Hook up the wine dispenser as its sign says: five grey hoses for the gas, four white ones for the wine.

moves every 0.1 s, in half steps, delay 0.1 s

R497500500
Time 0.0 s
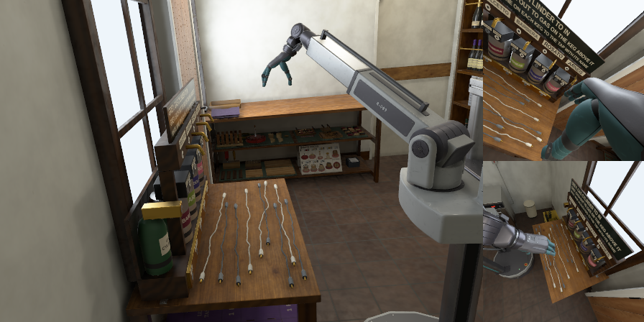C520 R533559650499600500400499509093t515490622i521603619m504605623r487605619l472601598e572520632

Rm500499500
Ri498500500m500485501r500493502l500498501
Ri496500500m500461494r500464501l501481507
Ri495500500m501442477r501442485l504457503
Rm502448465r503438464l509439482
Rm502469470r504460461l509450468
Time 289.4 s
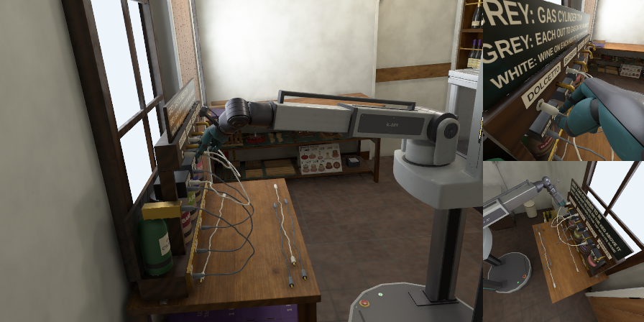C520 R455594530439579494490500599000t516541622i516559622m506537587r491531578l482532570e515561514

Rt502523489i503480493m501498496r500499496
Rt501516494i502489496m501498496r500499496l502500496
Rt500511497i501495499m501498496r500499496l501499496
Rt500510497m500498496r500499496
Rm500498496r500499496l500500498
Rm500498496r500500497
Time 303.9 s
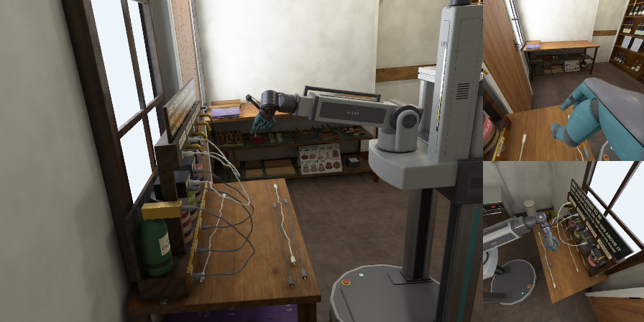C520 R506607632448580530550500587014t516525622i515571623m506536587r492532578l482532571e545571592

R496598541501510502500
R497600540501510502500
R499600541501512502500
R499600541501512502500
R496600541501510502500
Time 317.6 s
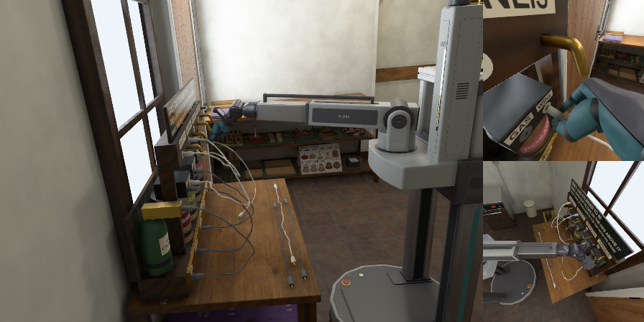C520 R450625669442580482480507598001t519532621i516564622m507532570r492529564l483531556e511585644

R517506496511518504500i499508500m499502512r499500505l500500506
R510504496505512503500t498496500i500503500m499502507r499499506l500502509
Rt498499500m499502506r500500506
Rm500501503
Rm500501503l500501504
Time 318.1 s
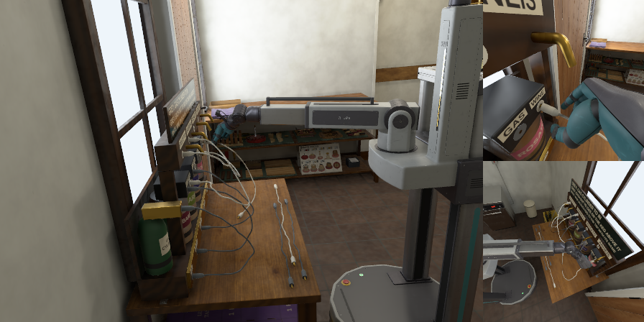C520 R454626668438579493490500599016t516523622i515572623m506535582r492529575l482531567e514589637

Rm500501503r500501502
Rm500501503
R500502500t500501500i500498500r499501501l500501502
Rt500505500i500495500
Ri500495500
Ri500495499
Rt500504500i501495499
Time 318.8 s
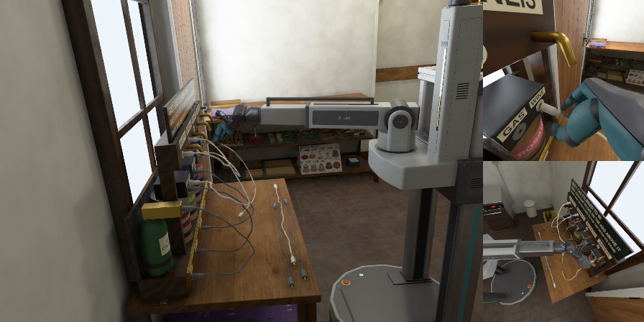C520 R454626668439579493490500599011t515526622i515568623m506536586r491531578l481532570e514589637

hold
Rt500504500i500501500
Rt500504500
Rt500504500
Rt500504500
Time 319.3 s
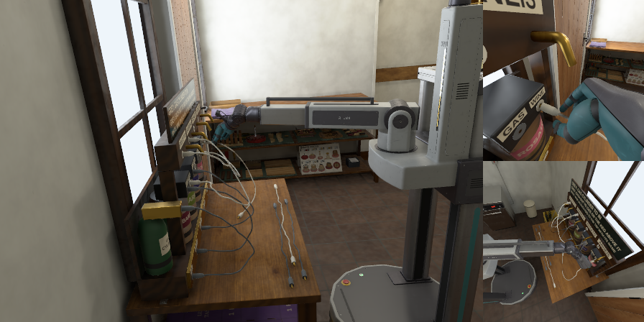C520 R454626668439579493490500599004t515531622i516565622m506536586r491531578l481532571e514589637

Rt500504500i500503501
Rt500504500i500506501
hold
Rt500503500
Rt500503500
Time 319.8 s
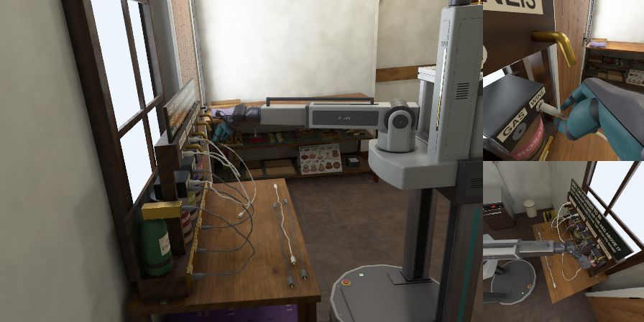C520 R454626668439579493490500599001t515537622i516571623m506536586r491531578l481532571e514589637

Rt499503500
Rt499503500
Rt499503500
Rt500504500
hold
Rt500502499i500493500l501500500
Rt501509496i501486498m500499497r500500497l501500498
Rt500504499i500494499m500499500r500501500l501500500
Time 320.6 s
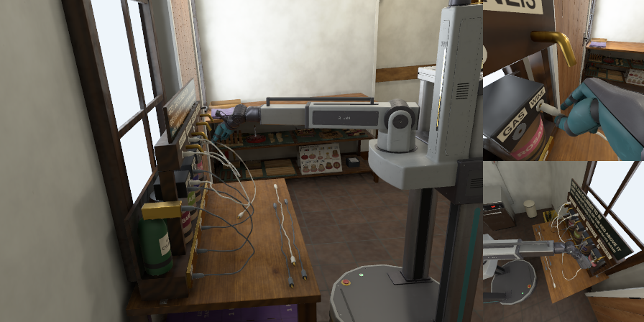C520 R454626668439579493490500599000t515540623i516568623m506537587r491531578l482532570e514589637

Ri500496499
Ri499505501r500500501
Rt499504500i499507501
Rt499505499
Rt499506499
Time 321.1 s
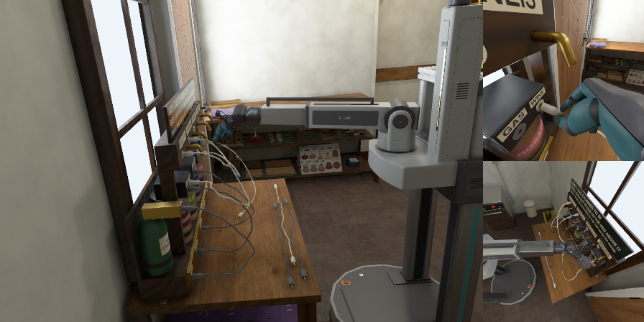C520 R454626668439579493490500599000t516540623i515567623m506537587r491531578l482532570e514589637

Rt500509496i501492499m500499499r500500499
Rt502520490i503479495m500498496r500499496l501500497
Rt499503499i500496500m500499500r500500499l500500501
Rt499502499i500498500m500499500l500500501
Rt500512494i502488497m500498498r500500498l501500500
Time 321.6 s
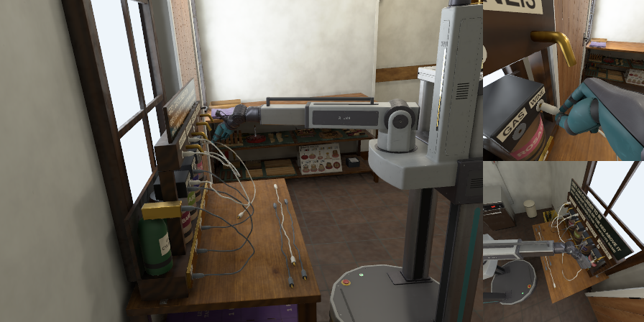C520 R454626668439579493490500599000t516543622i516563622m506537586r491531577l482532569e514589637

Rt502524487i504475492m500498496r500499496l502499496
Rt503529484i505471489
Rt502527486i503474490m501498496r500499496l502499496
Ri501474489m501498496r500499496l502500496
Rt501522490i502480493m501498496r500499496l501500496
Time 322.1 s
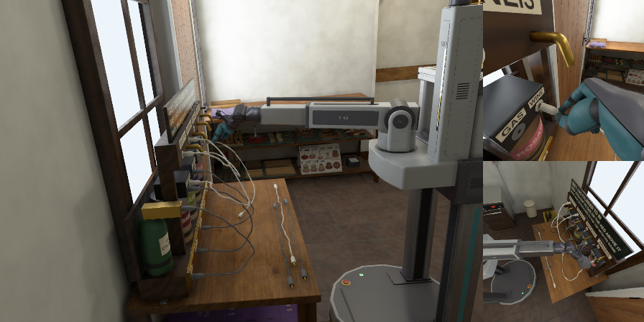C520 R454626668439579493490500599000t517544622i518560622m506536583r491530574l483531565e514589637

Rt500516493i501486495m500498496r500499496
Rt499510496i500491498m500498496r500499496
Rt498508497i498493498r500500498l500500502
Rr500501500l500501503
Rm501498498r500501501l500501504
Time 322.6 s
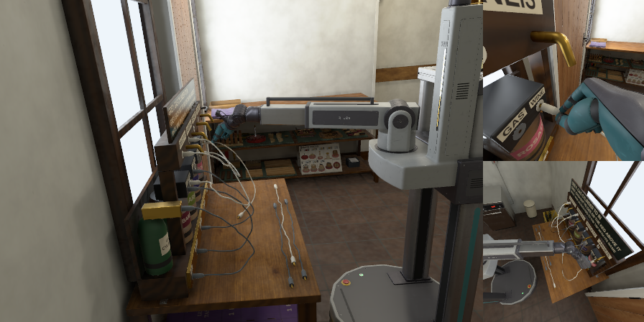C520 R454626668439579493490500599000t516544622i516561622m506536582r492530571l483531563e514589637

Rr500500501
Rm501499499l500500503
R494500500
R490496498
R485496498i501492498
R478500496t500510496i501491498
R472504495t501511495i502489497m500498498l501500500
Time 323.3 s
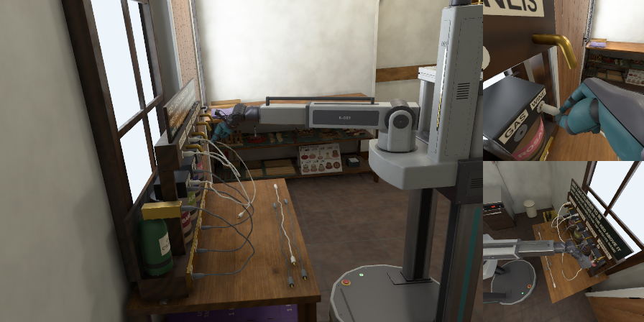C520 R453625668439579494490500600000t515543622i516562622m506536582r492530573l482531565e513588637

R473504497t501514495i502487497m500498497r500500498
R478502496t502516493i502485496l501500499
Rt504518493i503484496m501498497r500500497
Rt505519492i503482495m501498497l501500499
Rt505520492i503481495m501498497r500500497
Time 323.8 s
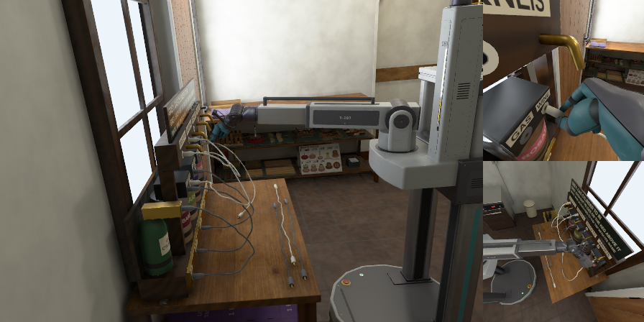C520 R451625668439579494491500600000t512541623i516563622m506535581r492530571l483531564e510588637

Rt505522491i503480494m501499497r500500497l501500499
Rt506523490i504479494m501499496r500500497
R486504496t503512496i502489498m501499498r500500499
R490502498500498500500t501500500i500501500m500500501r500500501l500500501
R494502500500500500500t500499500m500500501
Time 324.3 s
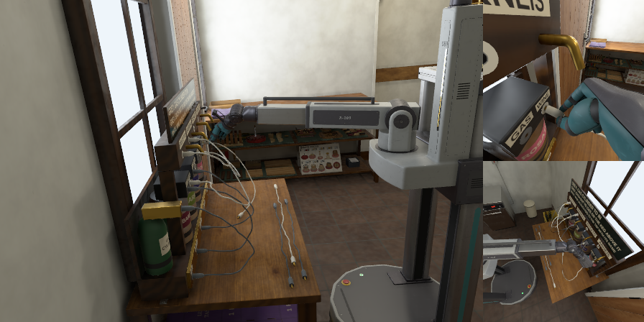C520 R451625668439579494491500600000t512541623i516563622m506535580r492530570l483531562e510588637

R499502498i500501500
R503500500t500500499i500501500
R503500500t499499499
R506502500t499495499i499504500
R508504501t501489499i500508500m500500502r499501503l500501502
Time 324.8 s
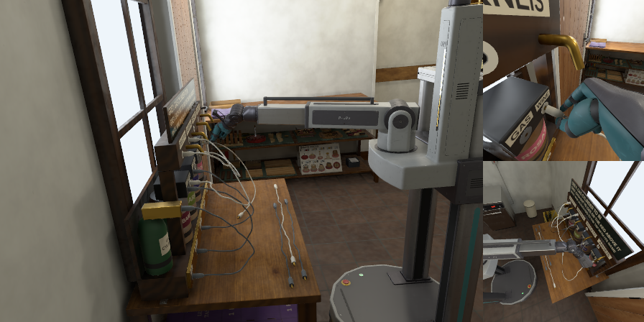C520 R451625668439579494491500600000t512538623i515566623m506535581r492530571l483531563e511588637

R508504501t502486500i500511500m500501502l500501506
R508504501500498500500t502488500i500508500m500501503r499500504
R507502502i500503500r500501503l500501505
Rt501497500i500499500r500501503
Ri500498500m500500502
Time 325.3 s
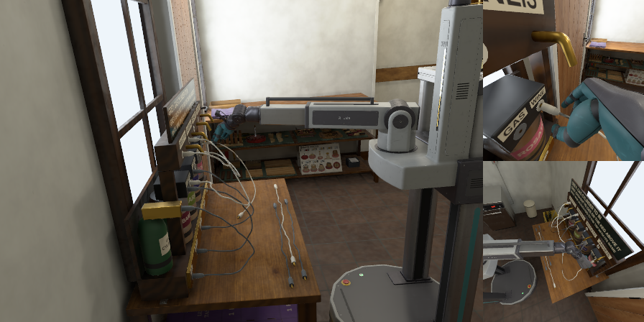C520 R454626668439579493490500599018t514523622i515576623m506536584r491531576l482531568e514589637

Rt501500500i500497500l500501502
Ri500497500
R500502500m500500502
hold
R498502501t500504500i500493500
Rt500505500i500491499
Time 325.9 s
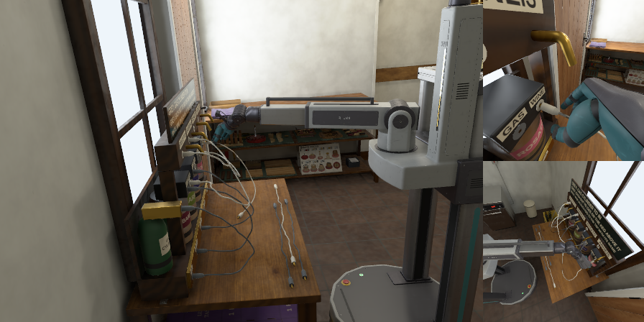C520 R454626668439579493490500599016t515523622i515572623m506536587r491532578l482532570e514589637

Rt500505500i500492499
Rt500505500i500495500
Rt500505500i500498500
Rt500505500
Rt500505500i501497500
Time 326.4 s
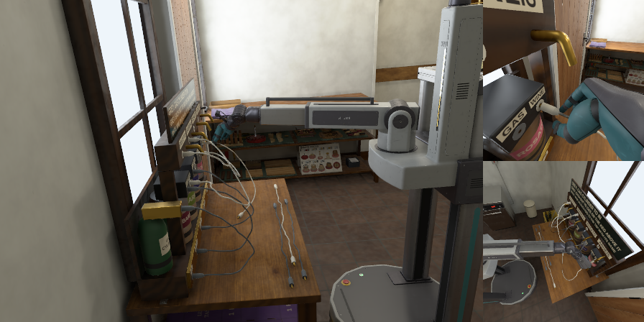C520 R453627668439579493490500599004t515530622i516563622m506536587r491532578l482532570e514589637

Rt500505500i501496499
Rt500505500i501495499
Rt500505500i500501500
Rt500505500i499508501
Rt500505500
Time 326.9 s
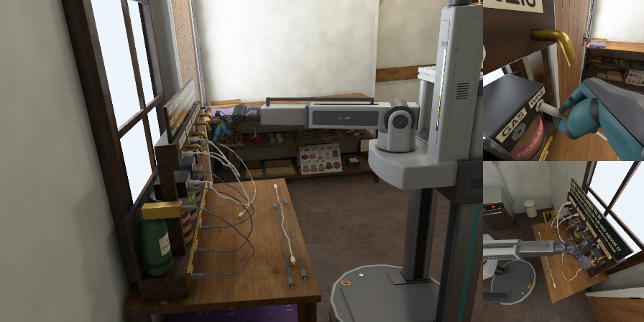C520 R454627668439579493490500599000t515538622i516561622m506536587r491532578l482532570e514589637

Rt500505500i499506501
Rt500503498i500501500
Rt500505498i500496500m501498496r500499497l501500498
Rt499504499i500498500m500499499r500499500l500500501
Ri500498500
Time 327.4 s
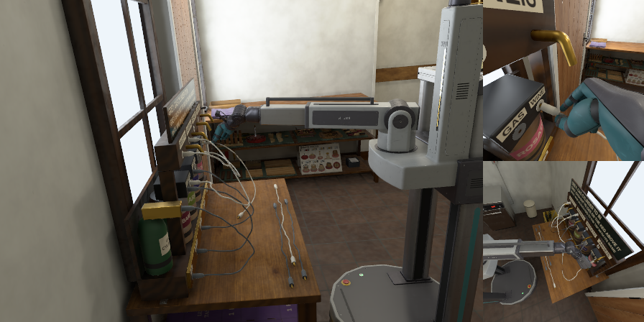C520 R453627668439579493490500599000t516541622i516565623m506536586r491531577l482532569e514589637

Ri500497500m500500501r500500501l500500502
Rt499505499i500495499
Rt499505499
Ri500496499
Rt499502499i499505501
Rt501510495i501496499m500498498r500500497l501500498
Rt501515493i501491498m500498496r500499496l502499496
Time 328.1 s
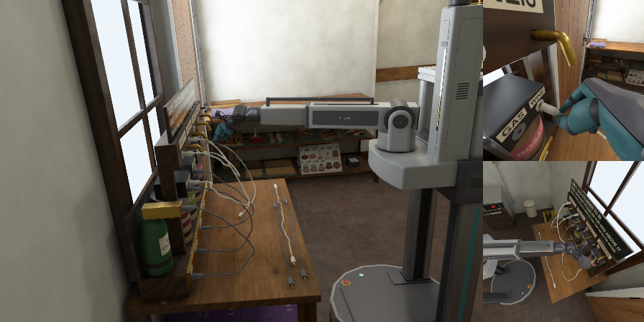C520 R454627668439579493490500599000t516541623i516561622m506537587r491531578l481532571e514589637

Rt501516492i502488497r500499496
Rt500513494i501492498m501498496r500499496l502499496
Rt500514495i501491498m501498496r500499496l502500496
Rm501498496r500499496l501499496
Rm500498496r500499496l501499496
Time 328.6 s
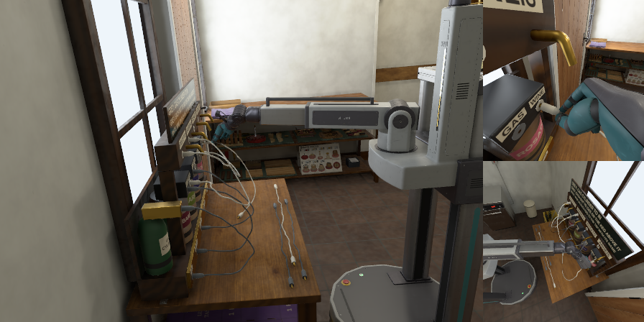C520 R454627668439579494490500599000t516544622i516560622m506537584r492530573l483531564e514589637

R497498500t501516494i502489497m500498496r500499496l501499496
R493496498m500498496r500499496
R487496498t501518493i502487497m500498496r500499496
R480498496t502520491i503483495m500499496r500499496l500501499
R475500495t502522489i503480494r500500496l500501499
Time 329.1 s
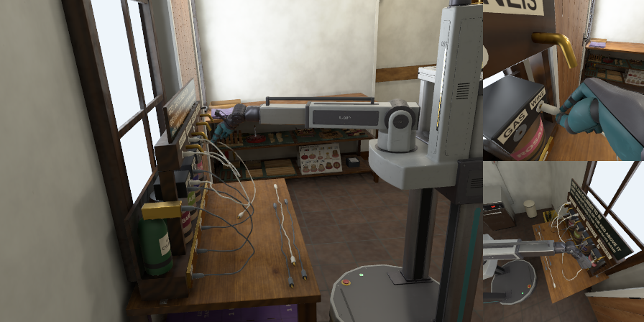C520 R453626668439579494490500600000t515545622i516561622m506537582r492528568l484530559e513588637

R469502495t504525487i504477492m501499496l500501499
R469504492t506527485i505474490m501499496r500500497l500501499
Rt507530483i505471488m501499496r500500497
hold
hold
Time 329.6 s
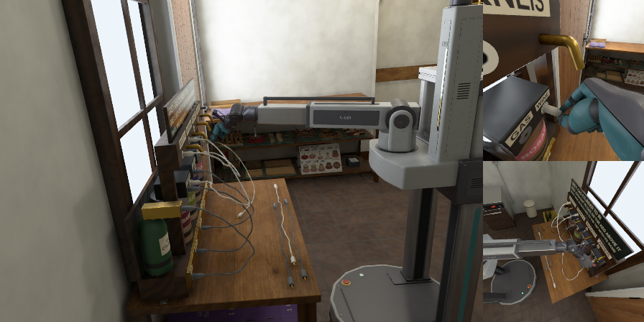C520 R451625668439579494491500600000t511546621i516562622m506539580r492528565l483531557e510588637

hold
R487504498t508527485i505472490m500499498
R493502498500498500500t506511493i502484495m500498501r500500503l500501504
R497500500500500500500t504489500i500501500m500498502r499501505l500500507
R500500500t504478501i499510501m500498506r499502511l500500509
R502498499500500500500t504477501i499512501m500498503
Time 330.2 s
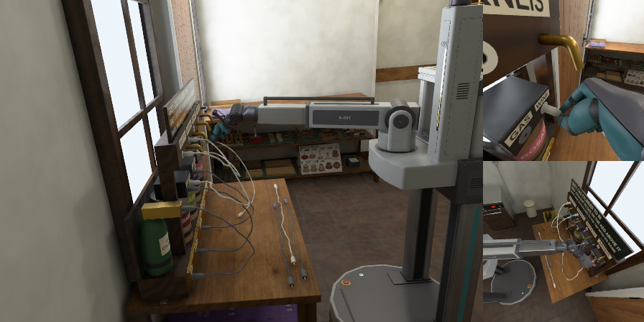C520 R451625668439579494491500600000t512543621i516562622m506538581r492528567l483532559e511588637

R503500500i499511501m500499502l500500503
R504500502t500494500i500504500m500499501r500501503l500500502
R506500500i500500499r500501502l499501505
Rt499501500i500499500r500501502
Ri500499500m500500502
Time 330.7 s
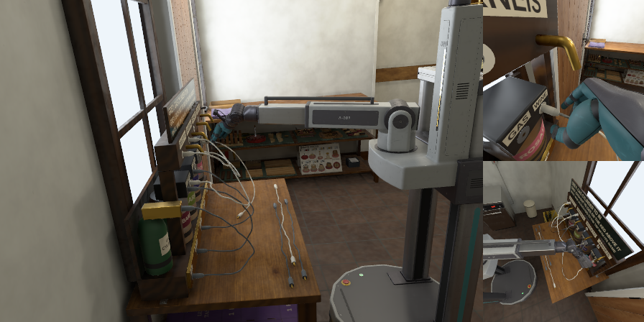C520 R452625668439579494491500600018t515522622i515573623m506536585r491531577l482531567e512588637

Rt500501500
hold
R503500500
R518490503
R535480501
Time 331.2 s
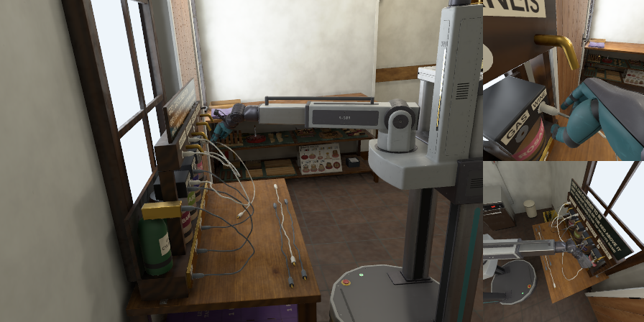C520 R453625668439579494491500600016t515523622i515572623m506536587r491531578l482532570e513588637

R557480495500494500500
R569490488500486500500
R556520473500476500500
R534552460501468502500
R523568456500464503500
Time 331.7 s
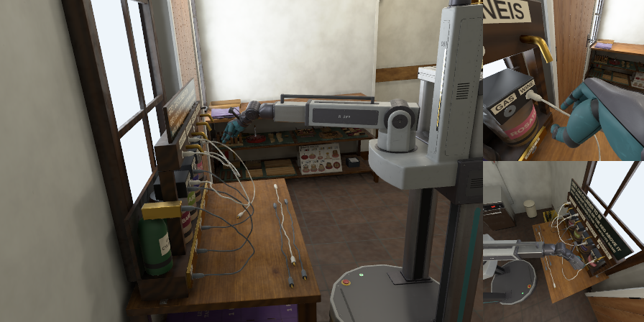C520 R468625663440579486478500597016t515523622i515572623m506536587r491531578l482532570e529586636

R520572456498464501500
R517570456498464501500
R516570454500464503500
R516572454500462503500
R516572454498462501500
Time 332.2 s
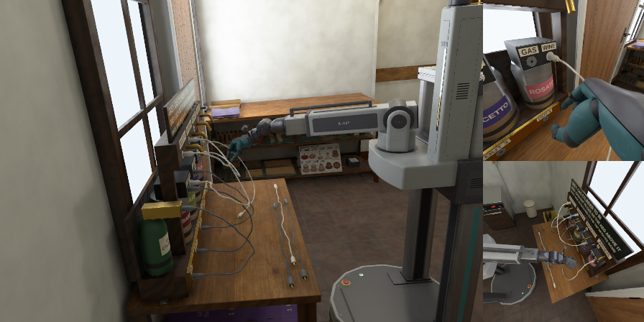C520 R474645650446577467446498584016t515523622i515572623m506536587r491531578l482532570e541603636

R517570456498464501500
R516570454498464501500
R515570453498462501500
R515570453497462503500t500502500i500498500
R516570454497462503500t500505500i500495500
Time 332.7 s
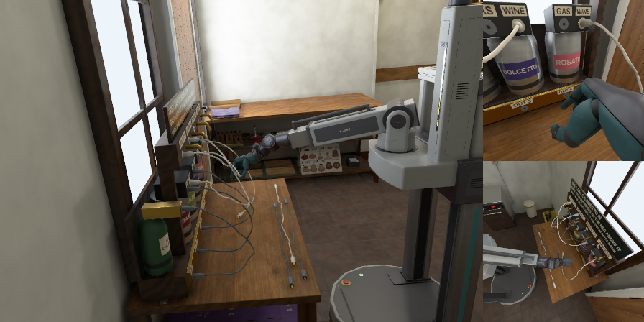C520 R480664637459576450421497561016t515523622i515572623m506536587r491531578l482532570e546620638

R514570456498462501500i500495500
R513566457498466501500t500501500i500499500
R511558461497470500500t500508498i501491499m500500498r500500498l501500500
R509546471497476500500t500501500i500499500m500500499r500500499l501500501
R507534481497482500500t500505499i500494499l501500500
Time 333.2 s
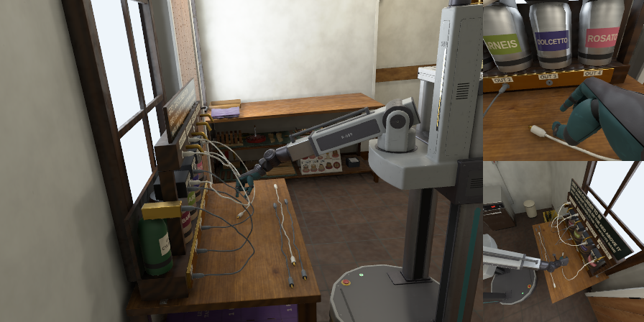C520 R484681625475575439406496534005t515530621i516564623m506536586r491531578l482532570e545636640

R504518489500490500500t500498501i500503500m500500501l500501501
R500504497500496500500i500502500
hold
hold
R493512482
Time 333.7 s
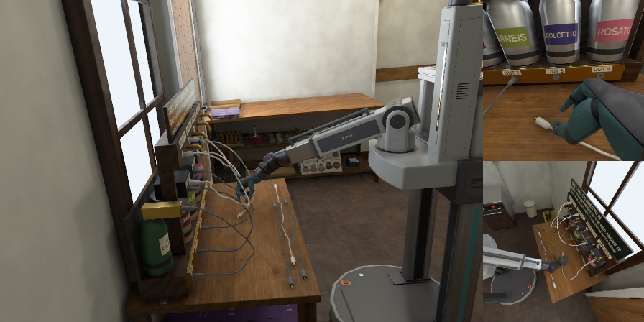C520 R485684623479574437404496528007t515529622i516565622m506536587r491532578l482533570e544640641

R488526465500502500500
R486538457
R486544457
R489544470
R494536487
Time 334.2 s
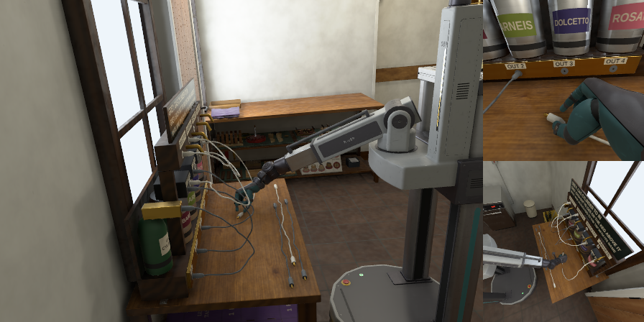C520 R483694613478574437404496528007t515529622i516565622m506536587r491532578l482533570e542647633

R497520497
R500508500
R499506498t497499500
Rt496498500
Rt496499501i500503501
Rt497502501i499500500
Ri500499500
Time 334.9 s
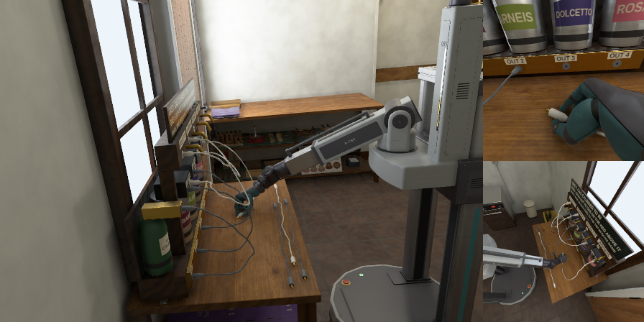C520 R483697612478574437404497528006t518531621i516567623m506536587r491532578l482533570e541651632

Rt497503501i500496500
Rt496503500
Rt496504500
Ri500497499
Ri501495499
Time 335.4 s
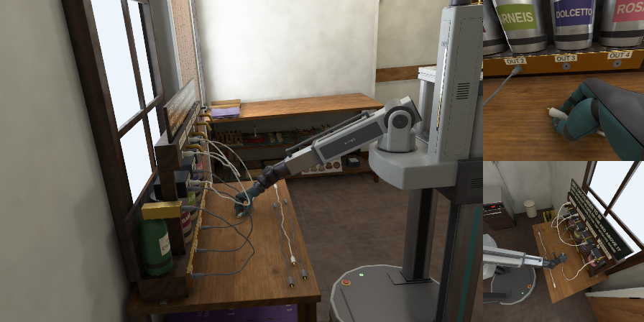C520 R483697612479574436404497528001t519534622i515564622m506536587r491532578l482533570e541651632

Rt496500500i500499500
Rt497507497i501493499m500499498r500499498l501500499
Rt498514494i502485496m500498496r500499496l501499496
Rt498519492i503481495m500498496l502499496
Rm500498496r500499496l502499496
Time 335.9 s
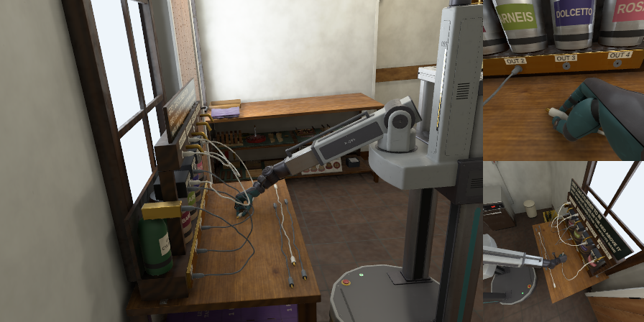C520 R482697612478574437404497528000t519536621i516561622m506535584r492531576l482532568e541651632

R497506500t498518492i503481494m500498496r500499496l502500496
Rt498518493m501499496r500499496l501499496
Rm501499496r500499496l501499496
Rm501499496r500499496l500499496
Rm500499496r500499496
Rm500499496r500499496l500500497
Rm500499496r500499496
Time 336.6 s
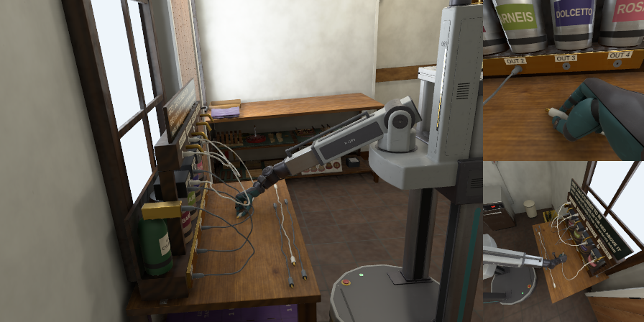C520 R482697612478574437404496528000t519536621i516561622m507532576r492529569l483530559e541651632

hold
R497504500m500500497r500500497l501501499
R497486500
R498464501500502500500
R508440509502504499500t500516494i502485496m500501498r500501497
R519426518502506496500t501511496i501491498
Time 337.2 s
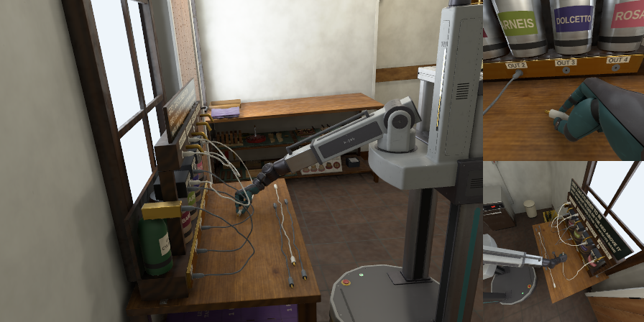C520 R482692612478574437404497529000t516536622i516561622m507532571r492528565l484531557e542648632

R534424536502510496500t502509497i501493498
R548428551503516495500t502511496i501491498
R553432557503518492500t503513495i502489497l500500501
R553434560503518492500t503515494i502486496
R545436564503518492500t503516494i503484496
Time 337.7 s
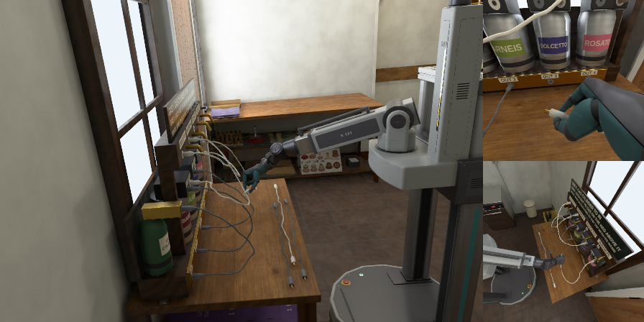C520 R494671624474577442409501541000t517536622i516562622m507533570r492529564l483531556e553628635

R534436569502518490500t503518493i503482495
R518432572502520490500t503519492
R504426571503522492500
R492418558502524493500
R482410540502528493500
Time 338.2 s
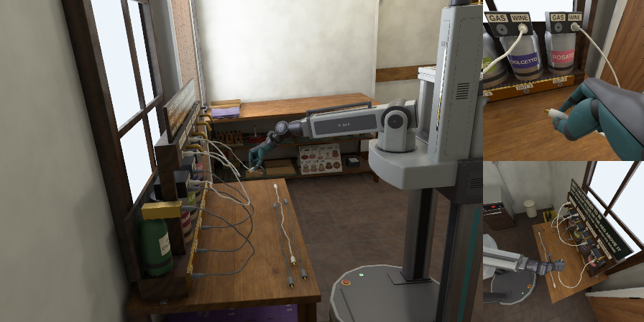C520 R500651643470581449419506558000t518536622i517560622m507533570r492529564l483531556e561609643

R473404515502530496500
R469404492502530499500
R465408469501530502500
R464416452503528503500
R466422437503528503500
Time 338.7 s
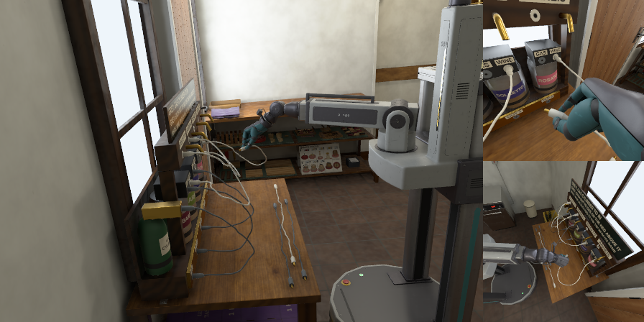C520 R492625643459582460438507578000t518536622i517560622m507533570r492529564l483531556e556587636

R469428428501528504500t504520491
R465432430502528506500
R456436435502528506500
R444438442502526506500
R436440447503524503500
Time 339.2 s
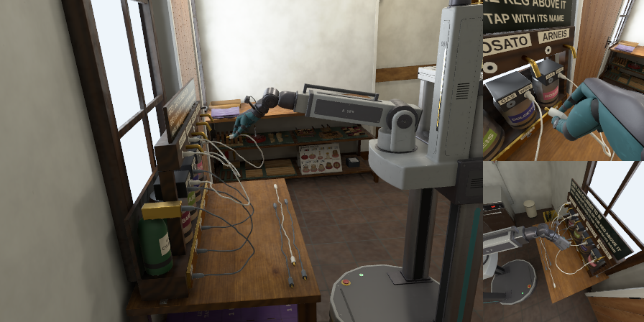C520 R482606625447581475461503592000t520536622i517560622m507533570r492529564l483531556e548572612

R431444454503522503500
R432452461501520504500
R435468474500512503500
R440484486500506500500
R448494495
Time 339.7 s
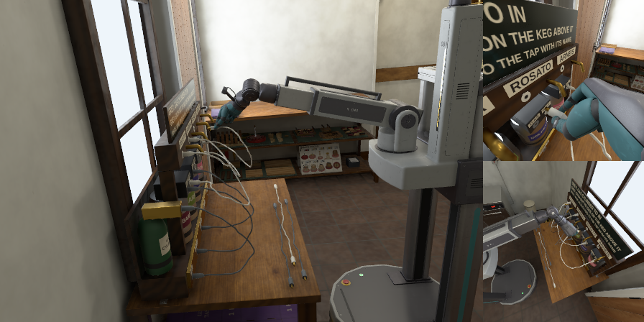C520 R464593614442581486477500597000t521536622i517560622m507533570r492529564l483531556e528561596

R457498500t500517493i501487496
R476500503t500515494i501489497
Rt499509497i500495499l501500500
Rt499508497i501493498
Rl501500501
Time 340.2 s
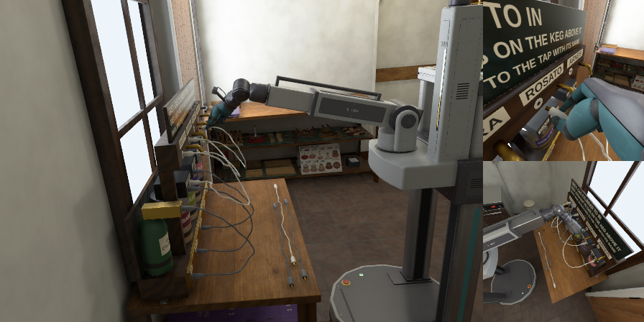C520 R456593614443581487478500598000t520536622i516562622m507533570r492529564l483531556e519560595

hold
hold
hold
R498500504
hold
hold
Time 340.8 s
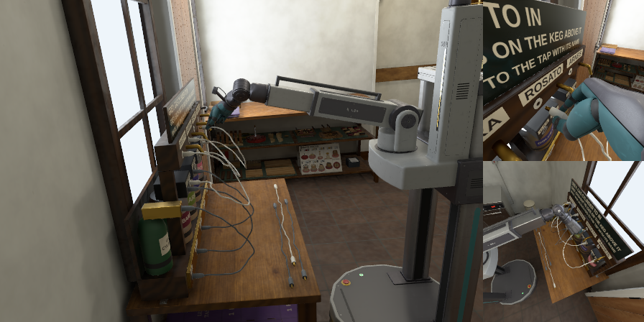C520 R456593614442581487478500598000t519537621i516563622m507533570r492529564l483531556e519560595

hold
R487502501
R476504500500502500500
R476502500
R484500500
R490500501
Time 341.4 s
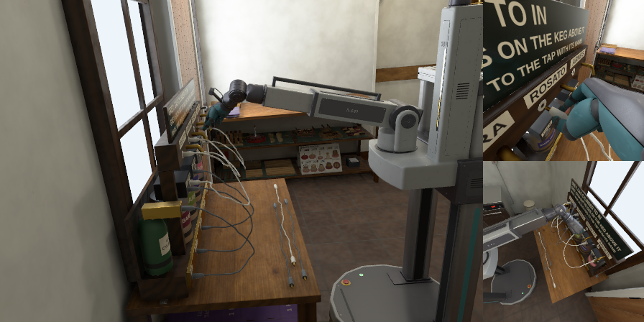C520 R453593614442581487479500598000t519537621i516563622m507533570r492529564l483531556e515560595

R491500502
R490500501
R490500501
hold
R497500503i501490498
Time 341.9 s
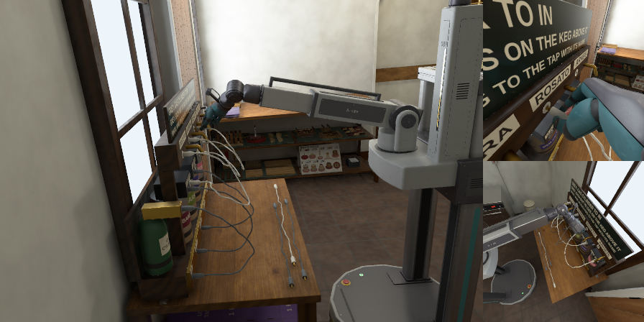C520 R450593614442581487479500598000t519537621i516563622m507533570r492529564l483531556e512560594

Rt501510496i501488497l500500501
Rt501512496i502486497
Rt502514495i503484496
R497500500t503520491i504478493m500500501
R496498498t503529485i505471489
